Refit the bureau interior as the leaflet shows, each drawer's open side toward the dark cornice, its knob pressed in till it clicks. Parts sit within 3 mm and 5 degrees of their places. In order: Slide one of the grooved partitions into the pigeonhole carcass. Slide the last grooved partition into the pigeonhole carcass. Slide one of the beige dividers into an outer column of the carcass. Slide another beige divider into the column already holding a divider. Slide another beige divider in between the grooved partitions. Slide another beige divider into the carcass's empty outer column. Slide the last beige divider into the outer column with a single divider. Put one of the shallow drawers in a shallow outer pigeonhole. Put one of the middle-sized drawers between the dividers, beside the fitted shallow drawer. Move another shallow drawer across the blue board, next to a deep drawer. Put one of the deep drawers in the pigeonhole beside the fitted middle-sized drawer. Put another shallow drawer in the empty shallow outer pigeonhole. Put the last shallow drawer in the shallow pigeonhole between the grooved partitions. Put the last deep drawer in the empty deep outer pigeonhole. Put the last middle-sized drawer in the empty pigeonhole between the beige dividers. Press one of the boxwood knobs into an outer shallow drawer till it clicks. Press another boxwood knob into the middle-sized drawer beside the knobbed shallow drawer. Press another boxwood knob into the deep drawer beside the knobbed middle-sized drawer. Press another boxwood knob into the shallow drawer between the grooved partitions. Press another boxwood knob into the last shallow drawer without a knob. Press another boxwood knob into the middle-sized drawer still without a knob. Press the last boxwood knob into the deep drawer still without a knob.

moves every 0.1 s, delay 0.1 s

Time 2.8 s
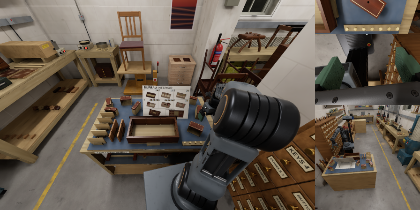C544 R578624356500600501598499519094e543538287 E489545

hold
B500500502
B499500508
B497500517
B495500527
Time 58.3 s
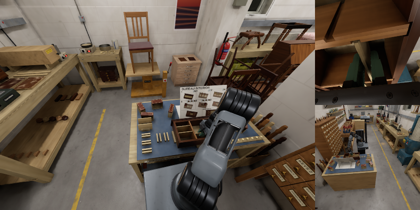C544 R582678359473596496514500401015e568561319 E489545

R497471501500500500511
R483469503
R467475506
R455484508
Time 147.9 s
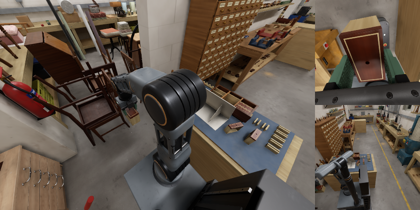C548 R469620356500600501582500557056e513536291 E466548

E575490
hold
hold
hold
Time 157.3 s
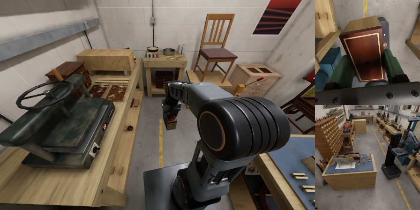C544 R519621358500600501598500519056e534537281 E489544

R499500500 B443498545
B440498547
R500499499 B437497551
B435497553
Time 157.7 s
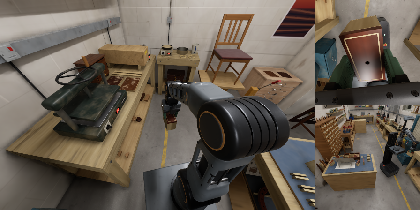C544 R519621358500600501598500519056e534537277 E489544

B433497553
B431496554
B430496557
B428496556
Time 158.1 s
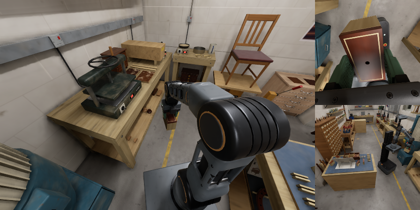C544 R519621358500600501598500519056e534537281 E489544

B427496557
B426496559
B426496559
B425495559
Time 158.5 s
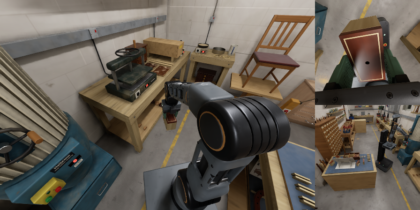C544 R519621358500600501598500519056e534537277 E489544

B425495560
B425495558
B425496557
B426496557
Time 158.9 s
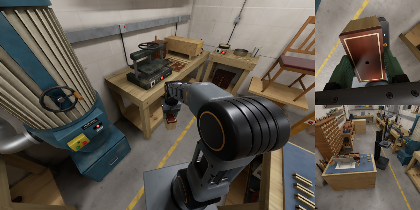C544 R519621358500600501598500519056e534537281 E489544

B427496556
B428496556
B430496554
B432496553
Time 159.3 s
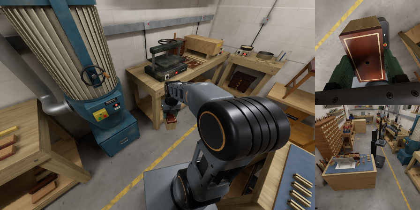C544 R519621358500600501598500519056e534537281 E489544

B433496551
B435497549
B438497546
B440497545
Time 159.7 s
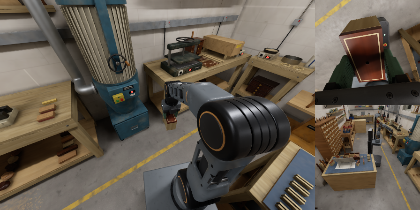C544 R519621358500600501598500519056e534537282 E489544

B443497543
B446498540
B449498537
B452498535
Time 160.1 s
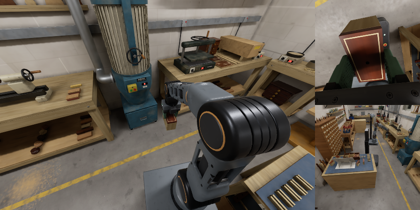C544 R519621358500600501598500519056e534537281 E489544

B456499533
B460499529
B464499527
B468499524
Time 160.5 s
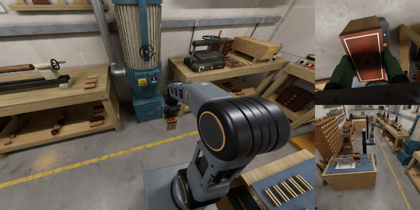C544 R519621358500600501598500519056e534537281 E489544

R501500501 B471500520
B475500516
B480500514
B484500513
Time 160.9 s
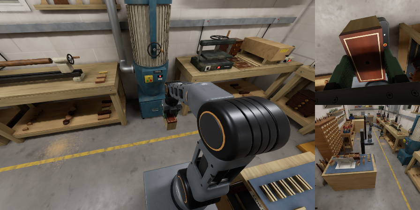C544 R519621358500600501598500520056e534537281 E489544

B488500510
B492500507
hold
B495500503
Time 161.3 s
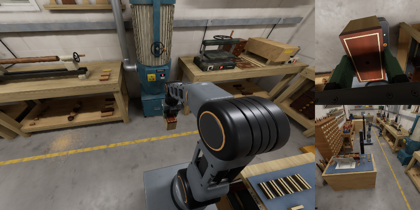C544 R519621358500600501598500519056e534537281 E489544

B487500502
B476500501
B466500499
B458500498
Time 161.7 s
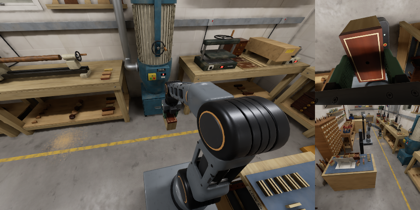C544 R519621358500600501598500519056e534537281 E489544

B450500497
B443500497
B438501498
B435501499
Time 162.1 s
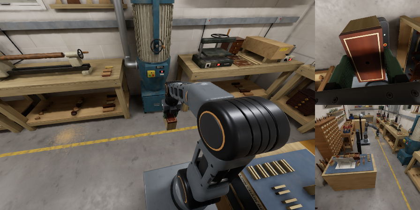C544 R519621358500600501598500519056e534537281 E489544

B432500500
B432500501
B434500500
B438500500
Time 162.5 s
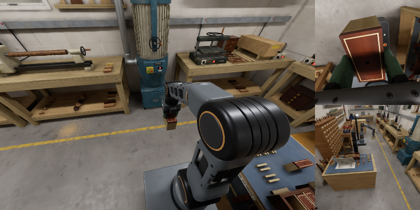C544 R519621358500600501598500519056e534537282 E489544

B443500500
B449500500
B457500500
B466500500
